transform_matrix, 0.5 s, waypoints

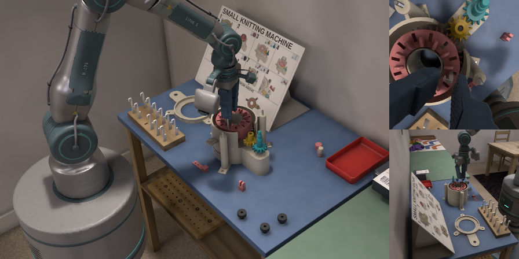R 473 -112 184, -1 0 -100, -90 -44 1, 20. Base. Camera -309 -1098 1160, 43 64 -63, 79 -61 -8
matrix: 0.437 -0.900 -0.008 0.473 -0.900 -0.437 -0.003 -0.112 -0.001 0.008 -1.000 0.184; gripper: 0.020
base: 0.000 0.000 0.000

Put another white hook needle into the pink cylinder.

matrix: -0.409 -0.913 -0.009 0.448 -0.913 0.409 -0.003 -0.016 0.006 0.007 -1.000 0.188; gripper: 0.023
